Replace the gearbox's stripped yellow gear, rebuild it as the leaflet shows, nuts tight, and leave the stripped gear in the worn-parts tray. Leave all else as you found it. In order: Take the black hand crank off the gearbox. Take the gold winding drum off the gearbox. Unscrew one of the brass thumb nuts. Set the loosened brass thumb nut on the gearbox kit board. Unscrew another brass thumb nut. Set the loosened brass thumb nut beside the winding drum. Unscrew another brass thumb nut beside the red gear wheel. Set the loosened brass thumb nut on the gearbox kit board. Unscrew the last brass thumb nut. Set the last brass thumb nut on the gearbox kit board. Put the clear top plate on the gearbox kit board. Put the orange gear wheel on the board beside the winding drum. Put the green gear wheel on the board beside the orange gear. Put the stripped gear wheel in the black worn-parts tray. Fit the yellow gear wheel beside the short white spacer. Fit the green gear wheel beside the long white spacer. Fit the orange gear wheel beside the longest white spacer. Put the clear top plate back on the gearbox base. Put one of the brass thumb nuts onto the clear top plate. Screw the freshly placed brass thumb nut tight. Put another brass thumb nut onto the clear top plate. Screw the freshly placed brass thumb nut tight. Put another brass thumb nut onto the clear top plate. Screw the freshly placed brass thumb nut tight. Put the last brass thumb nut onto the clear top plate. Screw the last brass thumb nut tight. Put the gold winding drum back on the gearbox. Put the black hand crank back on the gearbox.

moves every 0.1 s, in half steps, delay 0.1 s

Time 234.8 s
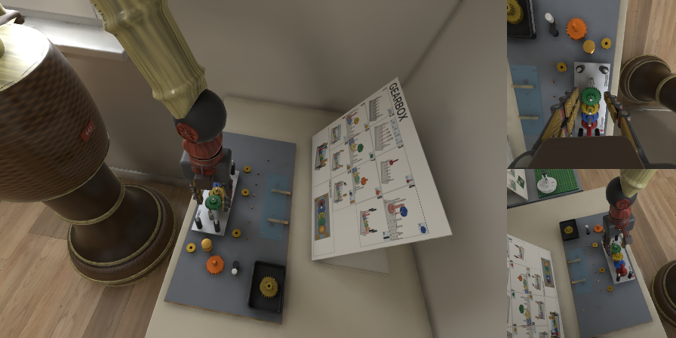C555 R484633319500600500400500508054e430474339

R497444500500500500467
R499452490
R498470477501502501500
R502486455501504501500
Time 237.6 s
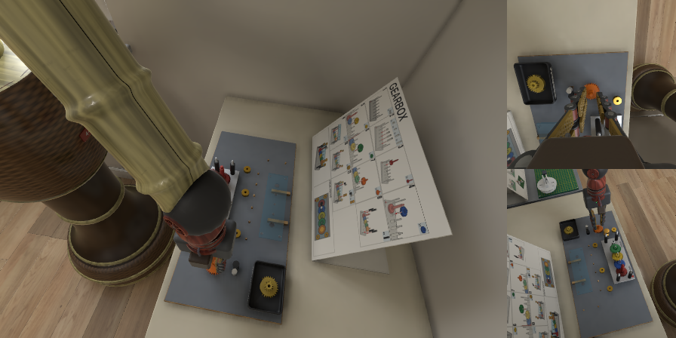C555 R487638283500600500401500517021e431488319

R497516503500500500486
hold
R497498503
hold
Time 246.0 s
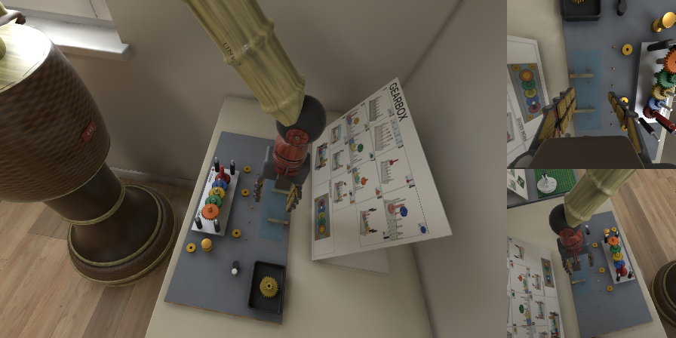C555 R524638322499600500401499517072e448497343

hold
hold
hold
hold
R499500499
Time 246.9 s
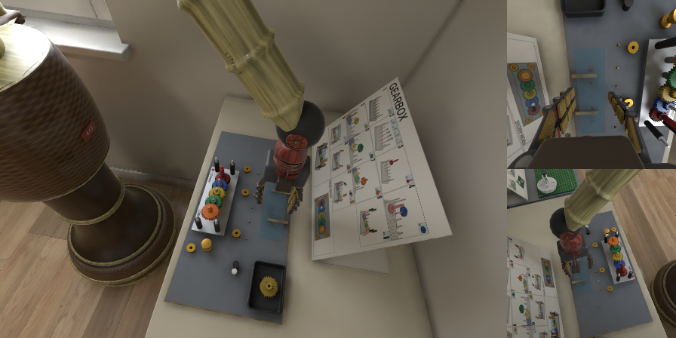C555 R524641322500600500401500517072e449500342

R499510501500500500480
hold
hold
hold
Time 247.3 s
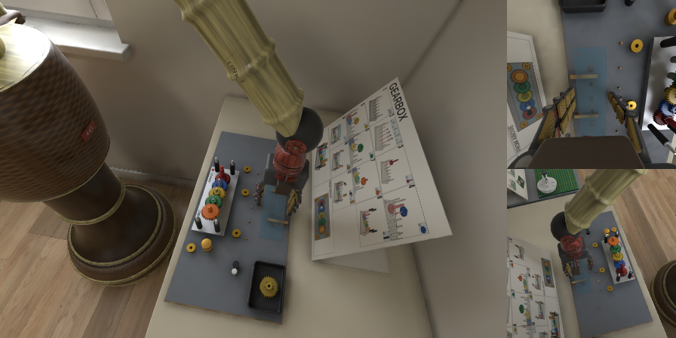C555 R524643322500600500401500517068e450501342

R497496500
hold
hold
hold
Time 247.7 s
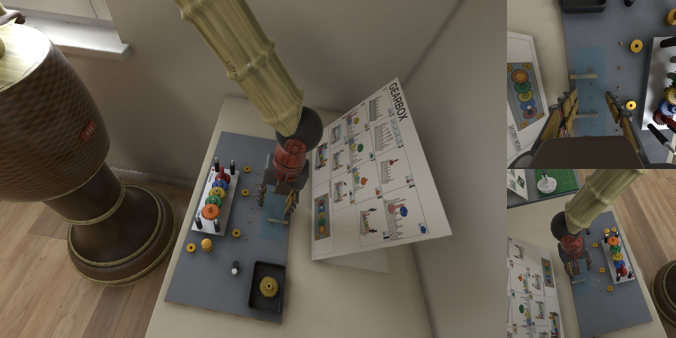C555 R524643322500600500401500517058e450501342

hold
R497496500500500500490
hold
hold
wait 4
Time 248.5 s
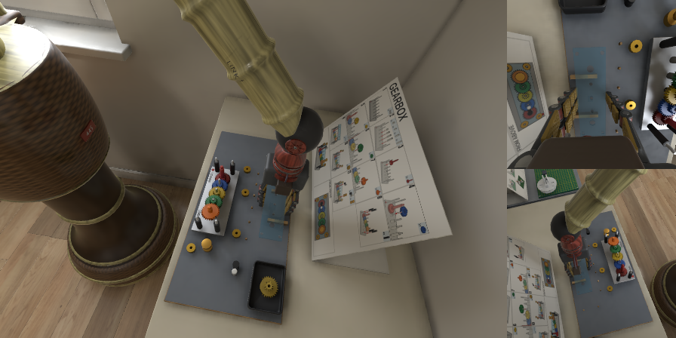C555 R524643322500600500401500517058e450501342

hold
hold
R499486501
R499472501
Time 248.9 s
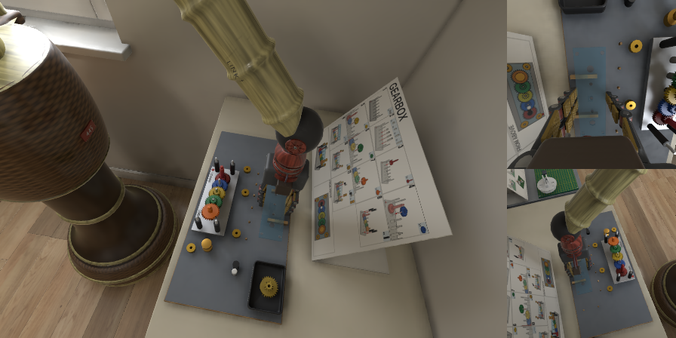C555 R524643322500600500401500517058e450501342

R496450501
R487436501
R470426503
R450428507
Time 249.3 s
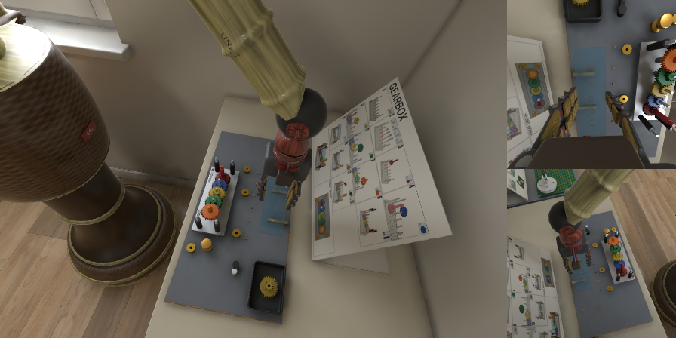C555 R521630322500600500401500517058e445490343

R427440509
R407456511
R392476511
R392490511
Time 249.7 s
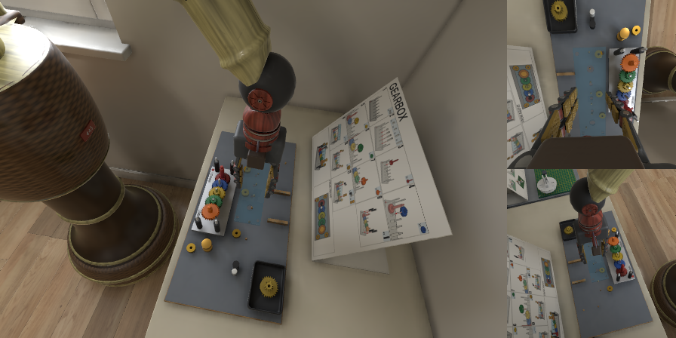C555 R503621324501600499401501517058e434473345

R406502512
R426508510
R452510506
R471510504
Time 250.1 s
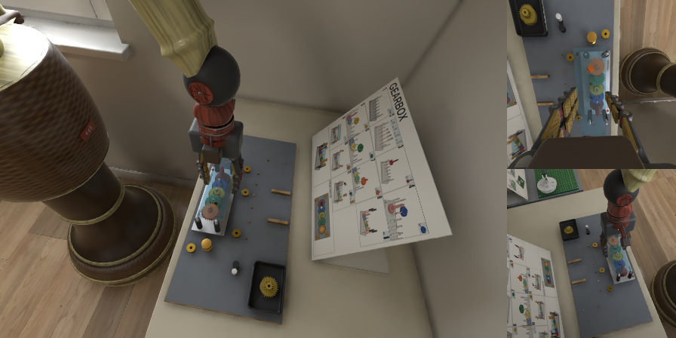C555 R486623326500600500401500517058e428468345

R487506501
R494504500
R497500500
hold
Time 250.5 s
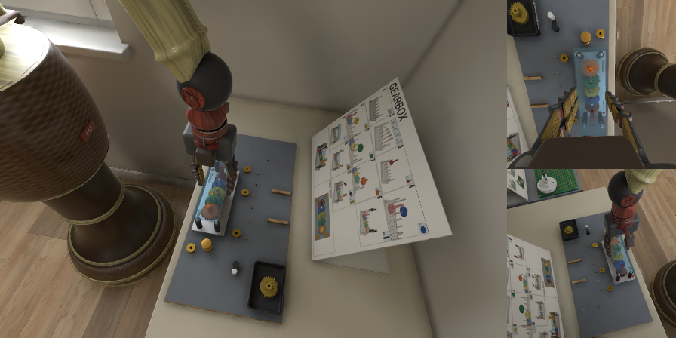C555 R485624326500600500401500517058e428469345

hold
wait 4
R499498501
R497502503
R497506503
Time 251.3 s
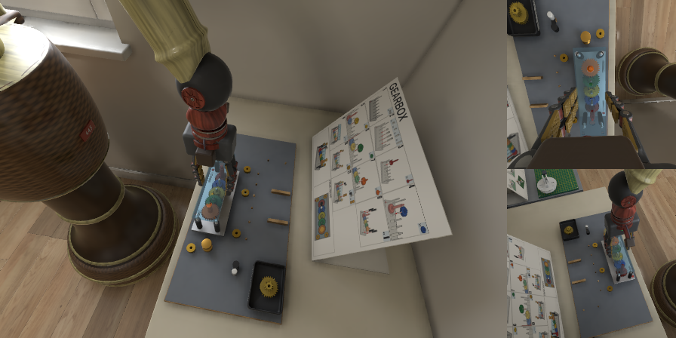C555 R485625326499600500401500517058e428469345

R499506501
R500506500
R497506500
R497506500
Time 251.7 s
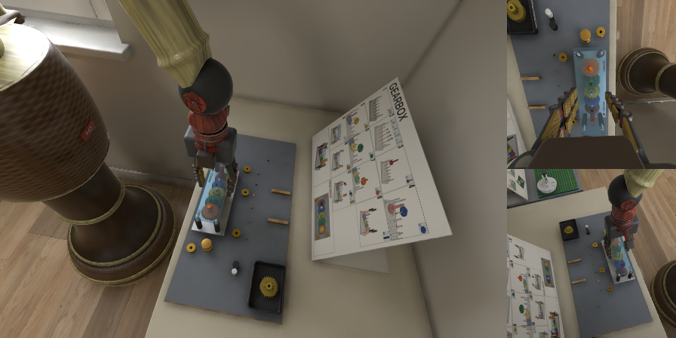C555 R485627327499600500401499517058e429471344

R497506500
R499506501
R499506501
R500506500
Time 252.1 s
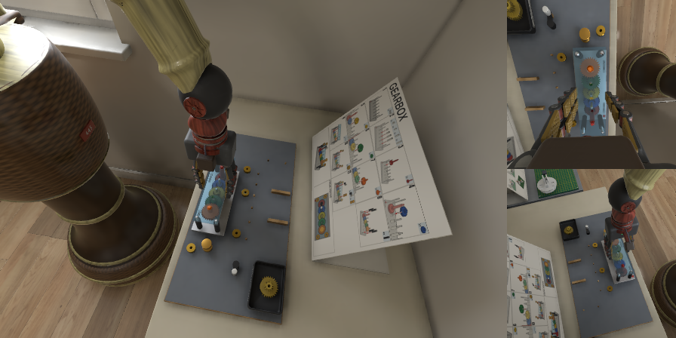C555 R485629327499600500401499517058e430472344

R497506500
R497506500
R497506500
R499504501
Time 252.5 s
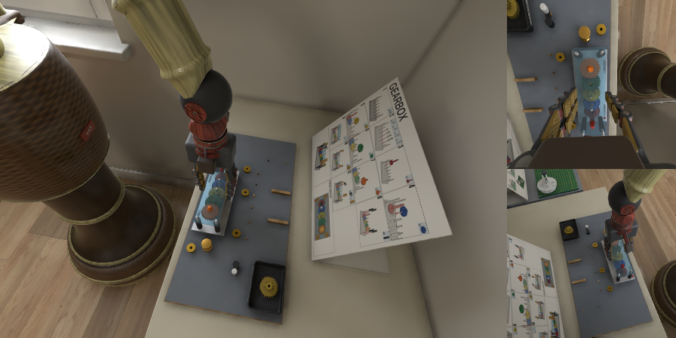C555 R485632326499600500401500517058e431474344

hold
hold
R497498500501500499515
R497498500501500499513
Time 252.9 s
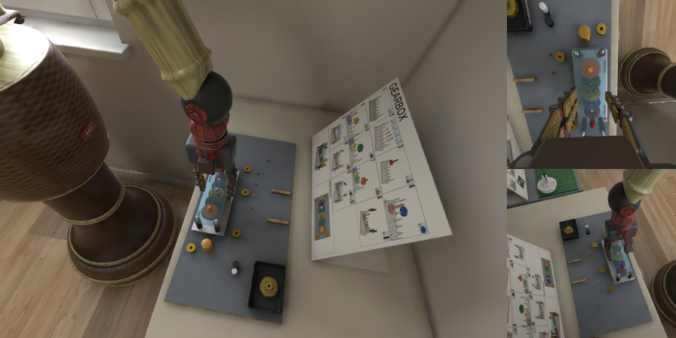C555 R485632326500600500401500517058e431474344

hold
hold
hold
hold
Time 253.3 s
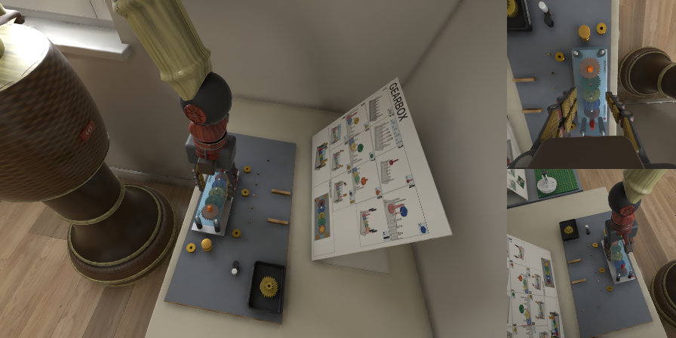C555 R485632326500600500401500517068e431474343

hold
hold
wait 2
R500488500
R499478501
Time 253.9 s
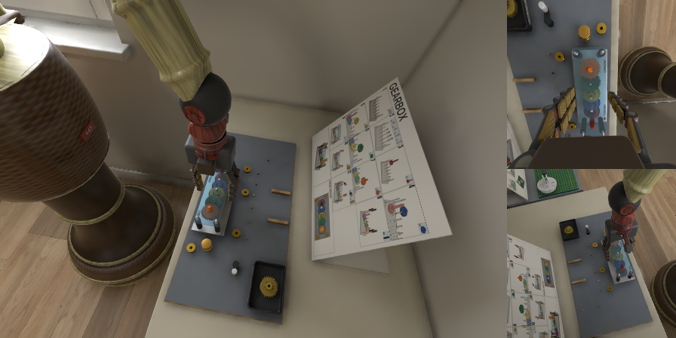C555 R485631326500600501401500517071e431474343

R499466501
R499458501500496500460
R504466502500484500460
R511480503500466500460
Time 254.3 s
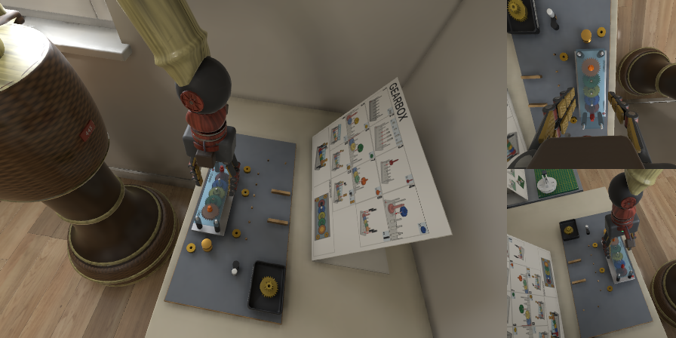C555 R485624327500600500401500512071e428469345

R525492507500436500500
R539496511500410500500
R550496514500398500460
R554498516500394500500
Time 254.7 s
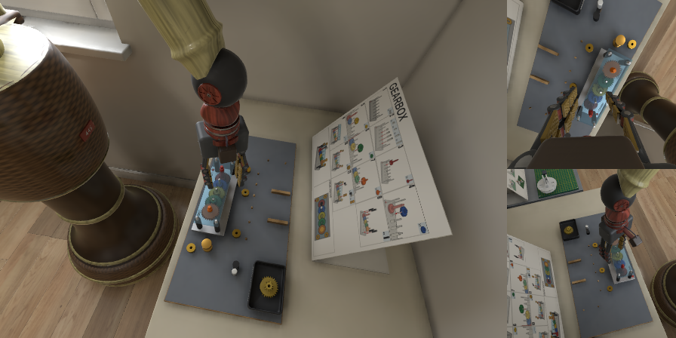C555 R494623329499600500412500452053e432471346

R550504514501394499500
R543514512501402499500
R528530507500426497500
R514544504500454497500
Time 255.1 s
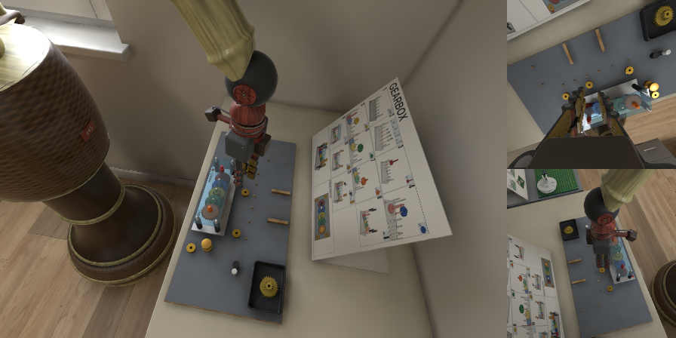C555 R503627331499600500464500407028e438478348

R504548502500478497500
R500544500
R497530500
R497516500500500500500
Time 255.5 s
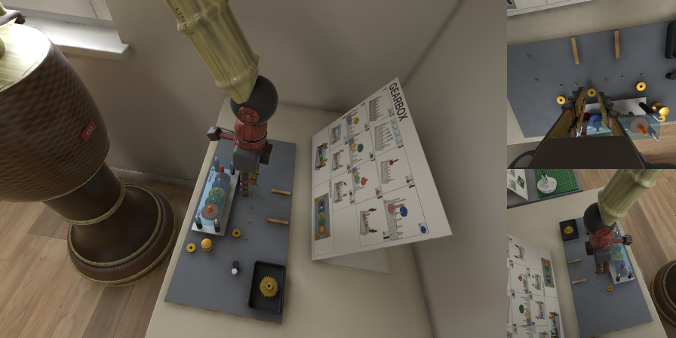C555 R504637332500600500473500404028e441485347

R497506500
hold
hold
hold
hold
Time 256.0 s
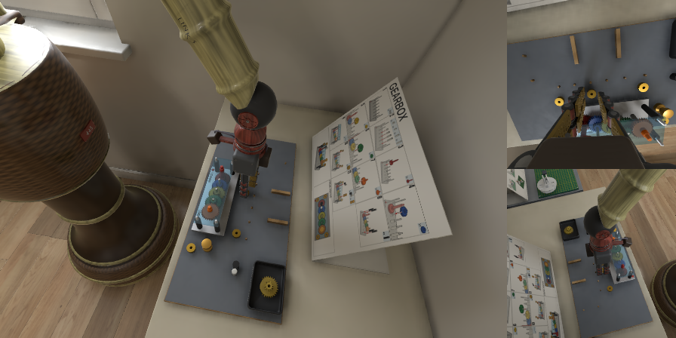C555 R504639332500600500474500404028e442486347

R497502500
R499506499
R499514499
R499520501
R499518501
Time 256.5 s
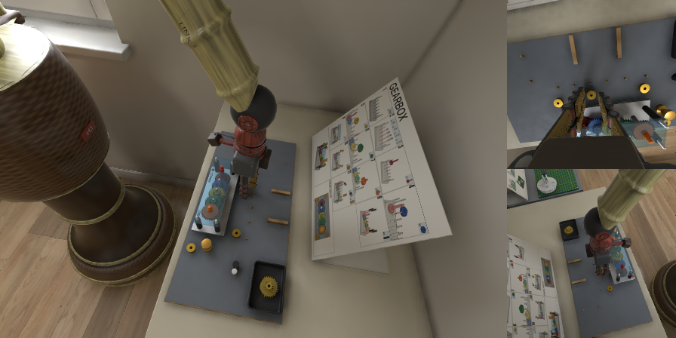C555 R504641331500600500474500404028e443489347

R500508500499500499486
R497502500
hold
hold
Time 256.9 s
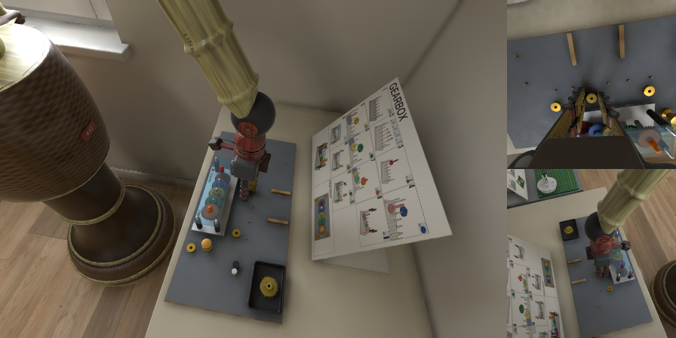C555 R504644332500600500473500404028e443490347

hold
hold
hold
hold
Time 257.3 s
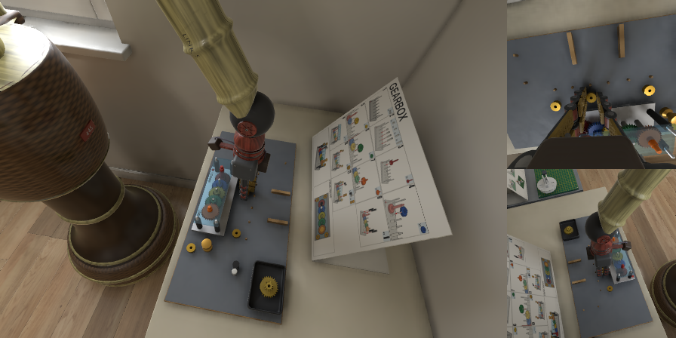C555 R504644332500600500474500404021e443490347

R497496500500500500492
hold
hold
hold
hold
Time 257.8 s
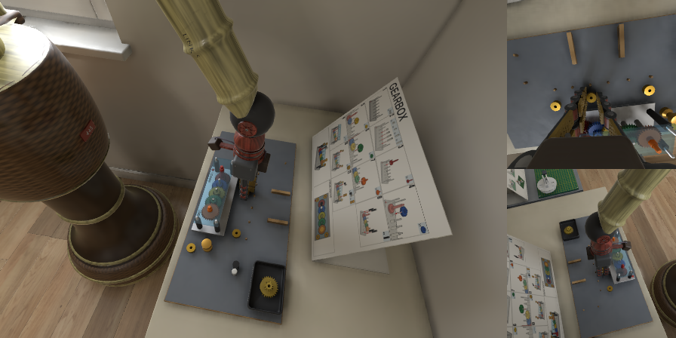C555 R504644332500600500474500404020e443490347

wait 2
R500486500
R500474500
R497454500
R496438501500498500500
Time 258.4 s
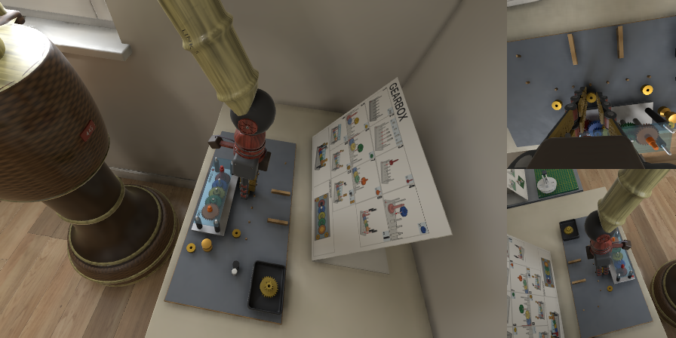C555 R504641332500600499474500404020e442486347

R497428503501488501500
R494428508501474501500
R488436519501442501500
R481446530500410500500
